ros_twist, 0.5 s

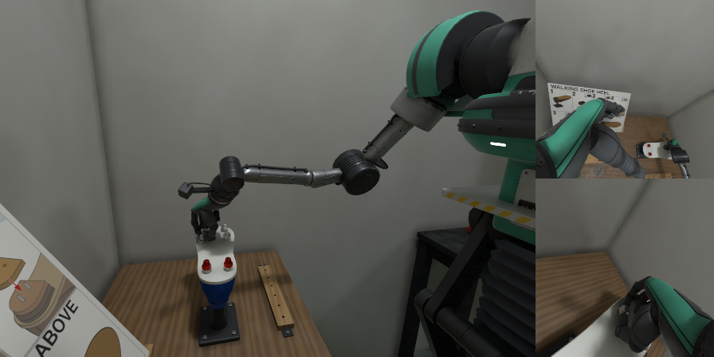R 528 -385 170, 0 1 -100, 49 -87 -1, 5, tips 18 33 106, 19 60 108, 6 45 63, -10 41 57, -22 41 52. L 498 31 646, -4 -73 -68, -93 -23 29, 96, tips 15 12 123, 21 -106 124, 4 -106 125, -13 -107 122, -28 -104 102. Base. Camera 514 262 494, -23 -94 -24, -97 23 2

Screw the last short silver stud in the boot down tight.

right_twist: {linear: {x: 0.001, y: 0.005, z: -0.001}, angular: {x: -0.01, y: 0.01, z: -1.83}}
right_gripper: {position: 0.000}
right_thumb: {thumb_x: 0.000, thumb_y: -0.003, thumb_z: 0.001}
right_index: {index_x: -0.001, index_y: 0.004, index_z: 0.002}
right_middle: {middle_x: 0.000, middle_y: 0.000, middle_z: 0.000}
right_ring: {ring_x: -0.001, ring_y: 0.005, ring_z: -0.003}
right_little: {little_x: -0.001, little_y: 0.002, little_z: -0.001}
left_twist: {linear: {x: 0.000, y: 0.000, z: 0.000}, angular: {x: 0.00, y: 0.00, z: 0.00}}
left_gripper: {position: 0.096}
left_thumb: {thumb_x: 0.000, thumb_y: 0.000, thumb_z: 0.000}
left_index: {index_x: 0.000, index_y: 0.000, index_z: 0.000}
left_middle: {middle_x: 0.000, middle_y: 0.000, middle_z: 0.000}
left_ring: {ring_x: 0.000, ring_y: 0.000, ring_z: 0.000}
left_little: {little_x: 0.000, little_y: 0.000, little_z: 0.000}
cmd_vel: {linear: {x: 0.000, y: 0.000}, angular: {z: 0.000}}
